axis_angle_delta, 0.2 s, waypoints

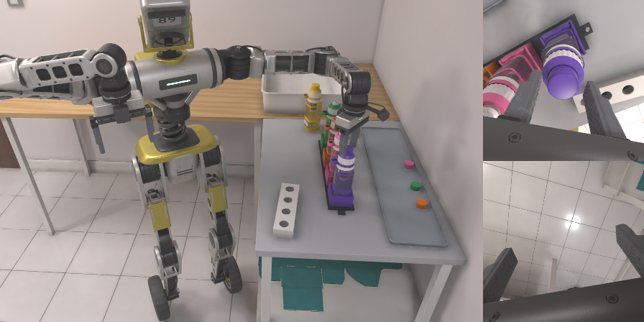R 348 -204 365, 0 0 -100, 0 100 0, 110. L 420 422 217, 0 0 -100, 37 -93 0, 47. Base. Camera 1237 -276 903, -75 32 -58, 40 92 -2

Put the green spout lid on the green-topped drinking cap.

left position: 0.0 0.3 2.4; rotation: 0.46 -0.54 0.71 0.7
base: 0.0 0.0 0.0
